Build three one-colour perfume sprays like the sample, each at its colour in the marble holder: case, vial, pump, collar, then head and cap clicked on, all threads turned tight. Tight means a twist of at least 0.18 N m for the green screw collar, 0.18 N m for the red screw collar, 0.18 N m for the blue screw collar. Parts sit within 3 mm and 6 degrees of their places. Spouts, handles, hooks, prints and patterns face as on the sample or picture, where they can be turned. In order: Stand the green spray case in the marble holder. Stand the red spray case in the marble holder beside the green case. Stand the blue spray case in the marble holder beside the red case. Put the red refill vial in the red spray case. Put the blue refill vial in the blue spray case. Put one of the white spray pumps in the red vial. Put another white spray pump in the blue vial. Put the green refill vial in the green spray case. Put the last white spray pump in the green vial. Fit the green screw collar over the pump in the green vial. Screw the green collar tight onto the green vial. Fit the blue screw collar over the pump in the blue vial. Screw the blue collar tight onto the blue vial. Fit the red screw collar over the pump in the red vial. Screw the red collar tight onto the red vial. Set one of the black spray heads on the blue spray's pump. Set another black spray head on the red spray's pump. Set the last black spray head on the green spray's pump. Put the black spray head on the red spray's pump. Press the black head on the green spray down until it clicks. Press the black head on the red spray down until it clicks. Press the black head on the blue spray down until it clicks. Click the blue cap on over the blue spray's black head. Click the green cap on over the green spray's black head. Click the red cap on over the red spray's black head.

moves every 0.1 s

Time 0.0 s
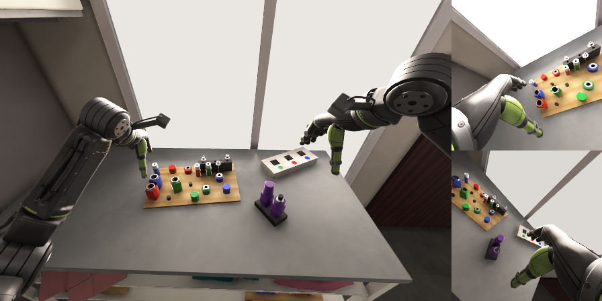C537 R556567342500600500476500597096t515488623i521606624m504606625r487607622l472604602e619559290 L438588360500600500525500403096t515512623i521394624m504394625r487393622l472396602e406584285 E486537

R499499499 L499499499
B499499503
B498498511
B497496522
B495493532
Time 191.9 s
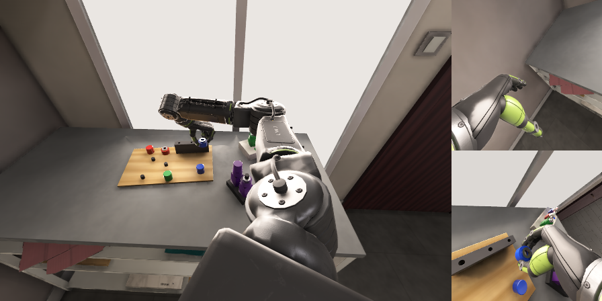C541 R474615402500600500580500560029t515524624i524569625m506569625r490542556l478541551e527565361 L362584271500600500589500455096t515512623i521394624m504394625r487393622l472396602e397581199 E437541

R537490512500482500500
R536493511500482500500
R536493511500481500500
R537493511500481500500
R537493511500482500500
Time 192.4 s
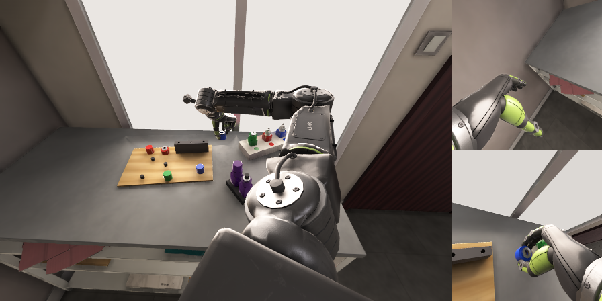C541 R496611410500600500550500586029t515524624i524569625m506569625r490542556l478541551e551554356 L362583271500600500589500455096t515512623i521394624m504394625r487393622l472396602e396581199 E437541

R537493511500482501500
R537493511500482501500
R537492512500482500500
R537492512500481500500
R537493512500481501500
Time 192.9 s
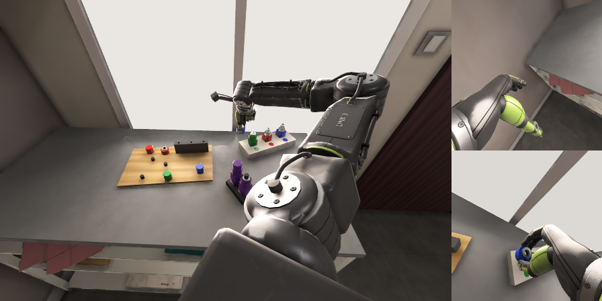C541 R517608417499600500517500599029t515524624i524569625m506569625r490542556l478541551e569542344 L362583271500600500589500455096t515512623i521394624m504394625r487393622l472396602e396581199 E437541

R537493512500481501500
R536492512501482501500
R536492512501482501500
R537492512500481500500e512503488
R537492512501481500500
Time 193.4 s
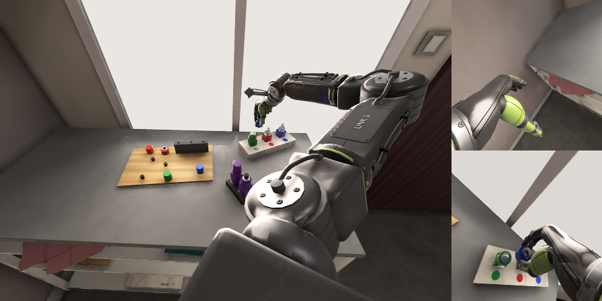C541 R535605424498600499486500599029t515524624i524569625m506569625r490542556l478541551e577538336 L362584271500600500589500455096t515512623i521394624m504394625r487393622l472396602e396581199 E437541

R537492513501481500500
R537493513501482499500
R536493513500481499500
R535493512500481500500
R533494511501482500500
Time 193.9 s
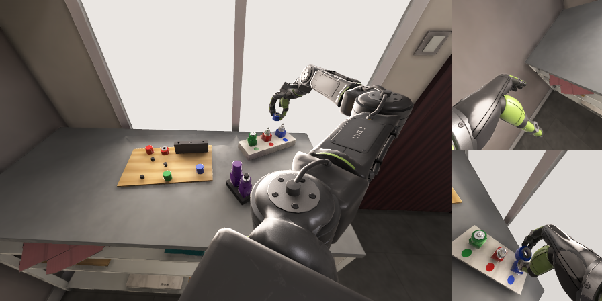C541 R557601432497600499450499586029t515524624i524569625m506569625r490542556l478541551e577548337 L362584271500600500589500455096t515512623i521394624m504394625r487393622l472396602e396581199 E437541

R530496510501484499500
R522503507500489499500
R513510503500494499500
R506509501501497499500
R502503499
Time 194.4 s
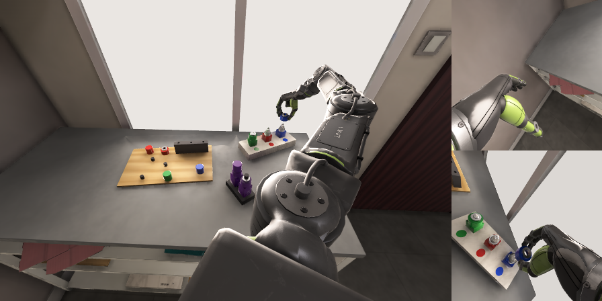C541 R565605435498600500437499578029t515524624i524569625m506569625r490542556l478541551e568554345 L362584271500600500589500455096t515512623i521394624m504394625r487393622l472396602e396581198 E437541

R501499498500500500500
hold
hold
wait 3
R499498497
hold
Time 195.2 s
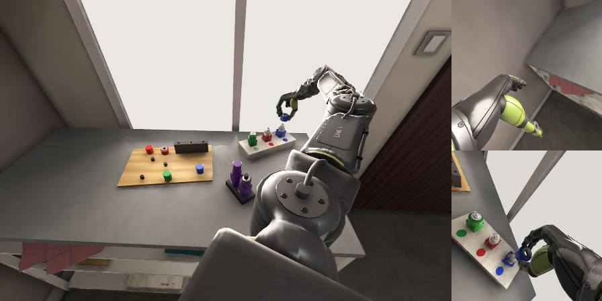C541 R565605435498600500437499578029t515524624i524569625m506569625r490542556l478541551e568554345 L362584271500600500589500455096t515512623i521394624m504394625r487393622l472396602e396581198 E437541

hold
hold
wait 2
R500505499500500501500
R500512499500500502500
R500516499
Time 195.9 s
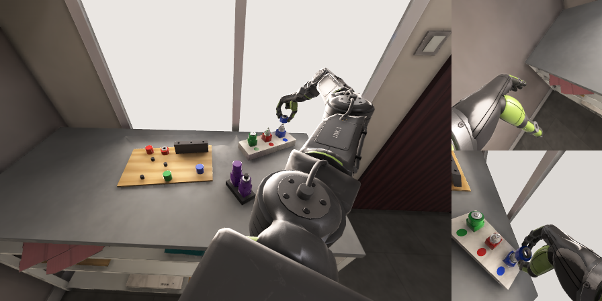C541 R565608435496600499437498578029t515524624i524569625m506569625r490542556l478541551e567555346 L362584271500600500589500455096t515512623i521394624m504394625r487393622l472396602e396581199 E437541

R500516499
R500514498
R500511498
R500505498
R499500498
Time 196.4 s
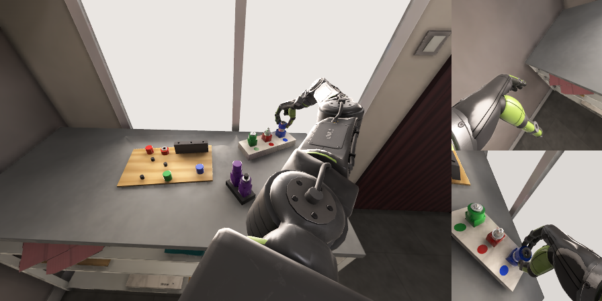C541 R565615436496600500437498578029t515524624i524569625m506569625r490542556l478541551e565558347 L362584271500600500589500455096t515512623i521394624m504394625r487393622l472396602e396581199 E437541

hold
hold
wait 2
R500498497t501518495i498489497m500491498r500501500l500501500
hold
R499498497
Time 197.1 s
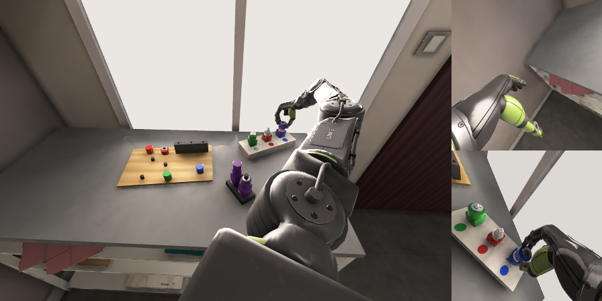C541 R565615435496600500437498578029t514524624i523569625m506569625r490543556l478542551e566558347 L362584271500600500589500455096t515512623i521394624m504394625r487393622l472396602e396581199 E437541

hold
hold
hold
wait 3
R499499497501500499500
R499500497503500499500
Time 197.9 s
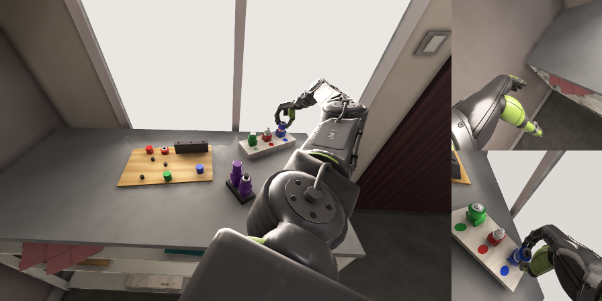C541 R565616435497600501437498578029t514524624i523569625m506569626r490543556l478542551e567558346 L362584271500600500589500455096t515512623i521394624m504394625r487393622l472396602e396581198 E437541

R500500497503500499500
R500500498
R499500498
hold
R499500497
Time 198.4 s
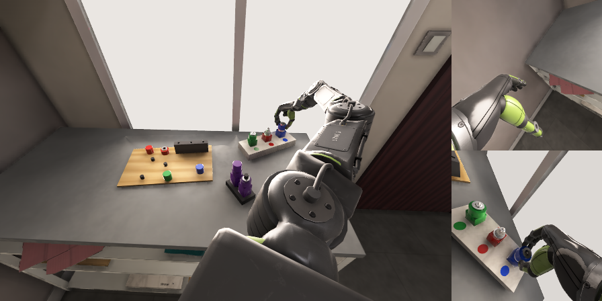C541 R565617435498600503437496578029t514524624i523569625m506569626r490543556l478542551e569558344 L362584271500600500589500455096t515512623i521394624m504394625r487393622l472396602e396581199 E437541

R500501497
R500501498
R500500498
R500500498
hold
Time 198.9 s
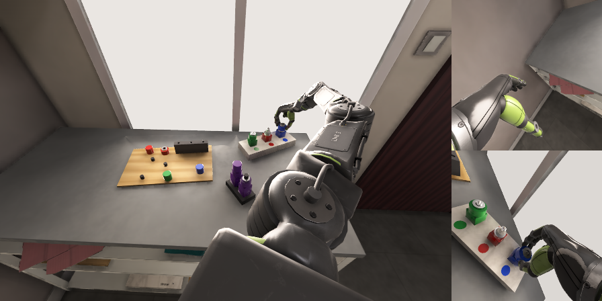C541 R565618435497600503437496578029t514524624i523569625m506569626r490543556l478542551e569558344 L362584271500600500589500455096t515512623i521394624m504394625r487393622l472396602e396581199 E437541

hold
hold
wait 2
R500500498500514500500t503518495m500491496
R500500497500528500500
R500499496500531500500
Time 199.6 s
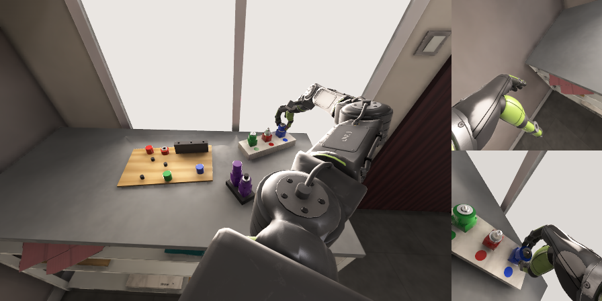C541 R565618435498600503454497589029t513524624i523568625m506569625r490543556l478542551e575555340 L362584271500600500589500455096t515512623i521394624m504394625r487393622l472396602e396581199 E437541

R500500497501530500500
R500500498501528500500
R500500497500527500500
R500500497499527500500
R499501497499527500500
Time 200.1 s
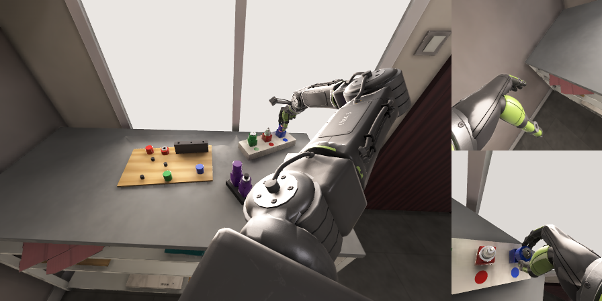C541 R565617435500600504506496600029t514524624i523568625m506569625r490543556l478542551e573539340 L362584271500600500589500455096t515512623i521394624m504394625r487393622l472396602e396581199 E437541

R499501497500526500500
R500501497500529500500
R500501497500537500500
R500501498500544499500
R500501499500546499500
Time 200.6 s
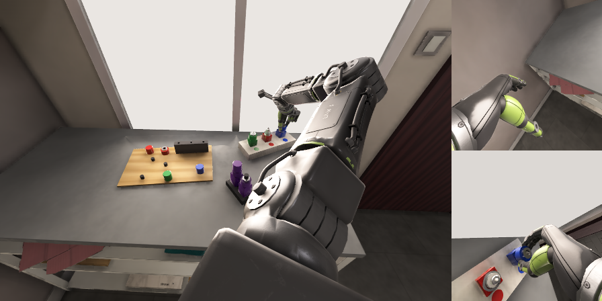C541 R565618435502600504564496577029t514524624i523568625m506569625r490543556l478542551e564536346 L362584271500600500589500455096t515512623i521394624m504394625r487393622l472396602e396581199 E437541

R500501499500540499500
R500500498499522500500
R501500497
R501500497500501500500
hold
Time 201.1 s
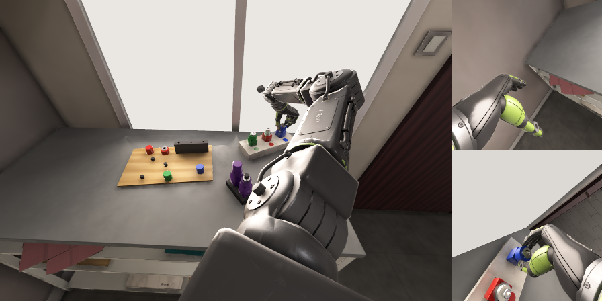C541 R565618434502600503587497549029t514524624i523568625m506569625r490543556l478542551e560542350 L362584271500600500589500455096t515512623i521394624m504394625r487393622l472396602e396581199 E437541

hold
hold
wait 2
R500500498499499500500t501509498i499495499m500495499
R500500498499498500500t500501500i500499500m500499500
R500500499500498500500t500498500i500502500m500502500
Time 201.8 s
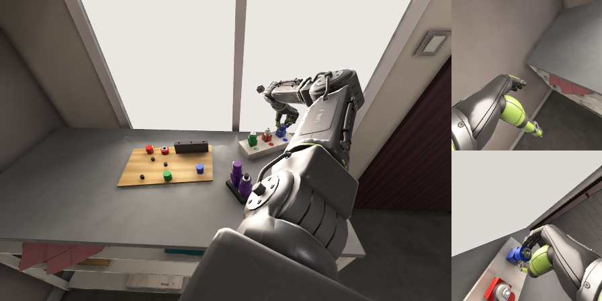C541 R565618435503600502586497550030t514523624i523569625m507569625r490543556l478542551e560542350 L362584271500600500589500455096t515512623i521394624m504394625r487393622l472396602e396581199 E437541

R499500499500495500500t500496500i500504500m500504500
R499500499500479500500t500495500i500507500m500506500r500499502l500499501
R500499498500463500500t500495500i500507500m500506500r500499504l501498505e517481485
R501497497500459501500i500504500m500503500l500499503
R501497498500460501500t501499500i500501500r500499506l501499505
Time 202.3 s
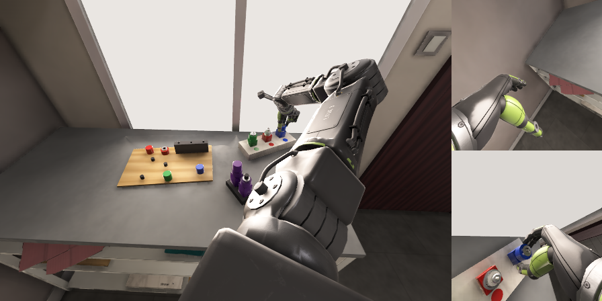C541 R565618435502600503555497584044t514517624i523577625m507576625r490542560l478540555e566536345 L362584271500600500589500455096t515512623i521394624m504394625r487393622l472396602e396581199 E437541

R501497499500465500500i500499500r500499505l500499504
R500498500500471500500r500499505
R500498500500474500500r500500502l500499502
R501498499500475500500r500500502
R501498499500474500500l501500501
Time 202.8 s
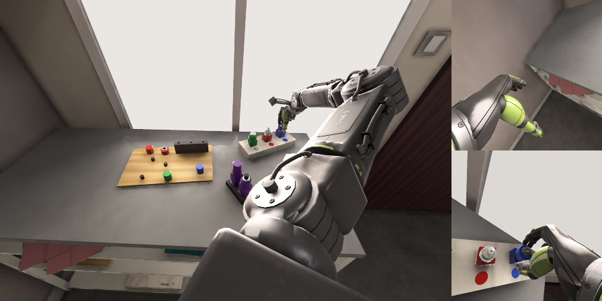C541 R565618435500600503501497600044t515517624i523576625m507576625r490541565l478539559e573539340 L362584271500600500589500455096t515512623i521394624m504394625r487393622l472396602e396581199 E437541

R500498499500473500500
R499498499500471500500
R499498499500470500500
R499499499500469500500
R499499499500470500500
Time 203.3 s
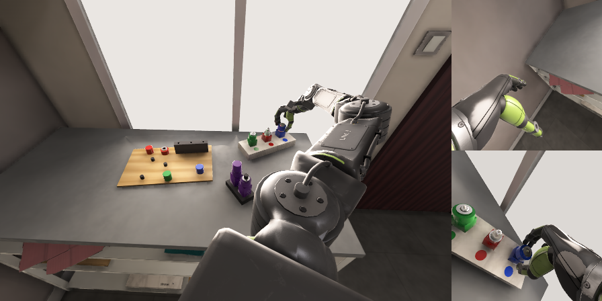C541 R565618435498600502455497589043t515517624i523576625m507576625r490541566l479539559e573556341 L362584271500600500589500455096t515512623i521394624m504394625r487393622l472396602e396581199 E437541

R499497499501480500500
hold
hold
hold
R500498498
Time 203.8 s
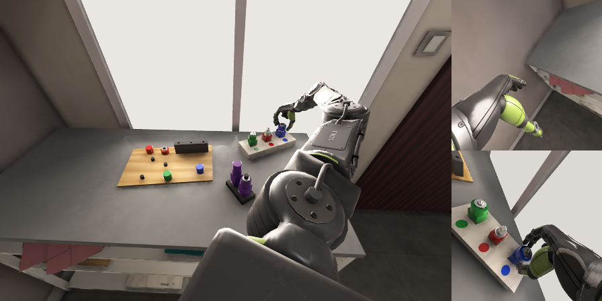C541 R565618435497600502435496576043t515517624i523576625m507576625r490541566l479539559e568558345 L362584271500600500589500455096t515512623i521394624m504394625r487393622l472396602e396581199 E437541

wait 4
R500498498
hold
hold
R500499499t500505500i500495500m500495500
R500499499500502500500
Ri500495500m500495500
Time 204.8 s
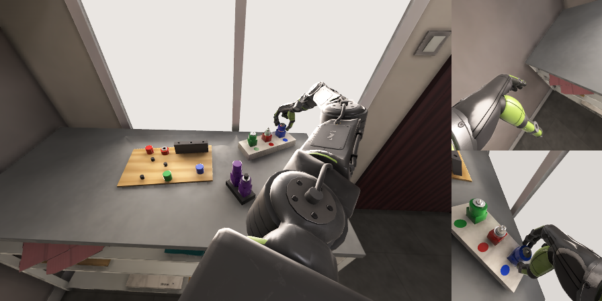C541 R565618435497600502436496577037t515521624i523573625m507573625r490541566l479539559e567558346 L362584271500600500589500455096t515512623i521394624m504394625r487393622l472396602e396581198 E437541

R500498498501502500500t500503500i500495500m500495500
R500498498501503500500t500503500i500495500m500495500
R500498498500503500500t500498500i500498500m500498500
R501498498500503500500t500507499i500498499m500498499r500500499l500500499
R500499498500505500500t501515497i499495498m499495498r500500497l500500497
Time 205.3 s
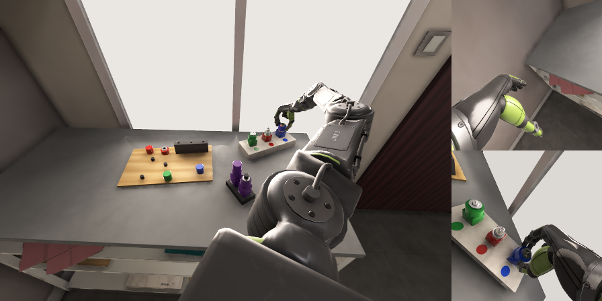C541 R565618436497600503440496580033t515521624i524569625m507569625r490541566l479539559e570558344 L362584271500600500589500455096t515512623i521394624m504394625r487393622l472396602e396581199 E437541

R500499498500511500500t502522495i499492498m499492497
R500499498500516500500t502519495i499491498r500500497
R500498498500522500500t503519495i499490498m500490497r500500497l501501498
R500498498500528500500i499489498l501501498
R499499498501530500500r500500497l501501498
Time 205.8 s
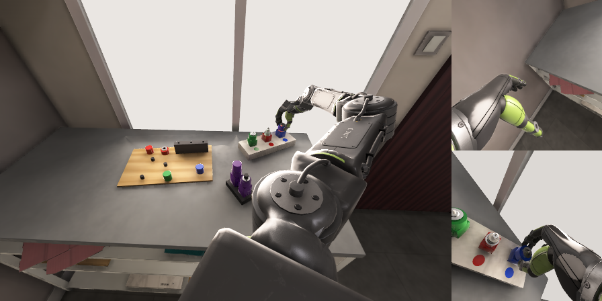C541 R565618435499600503471497596029t515524624i524569625m506569625r490541562l479540555e575550339 L362584271500600500589500455096t515512623i521394624m504394625r487393622l472396602e396581199 E437541

R499499498501529500500r500500497l500500498
R499499498500528500500
R500499498500527501500r500501497l500500498
R500499498500527501500
R500499498500530500500
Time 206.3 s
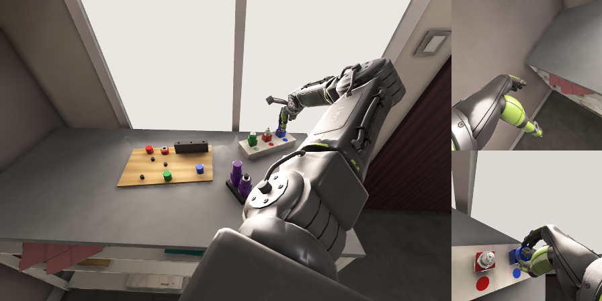C541 R565618435500600504522496597029t515524624i524569626m506569625r490541558l479540553e568535342 L362584271500600500589500455096t515512623i521394624m504394625r487393622l472396602e396581199 E437541

R500499498500534500500r499501498l500501499
R499499499500537500500
R499499500500543500500
R499498500501545500500
R500498499501529500500
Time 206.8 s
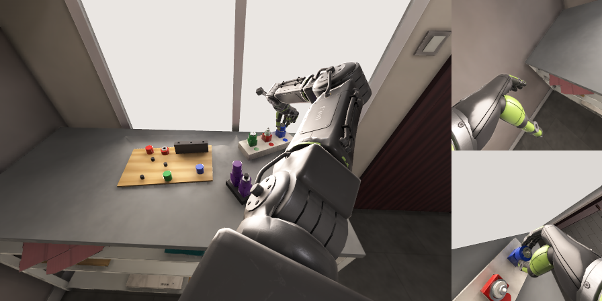C541 R564618436502600503577496563029t515524624i524569626m506569625r490542556l478541551e559541350 L362584271500600500589500455096t515512623i521394624m504394625r487393622l472396602e396581199 E437541

R501499498500511500500
hold
hold
hold
hold
Rt504519495i498489497r500501500l500501499
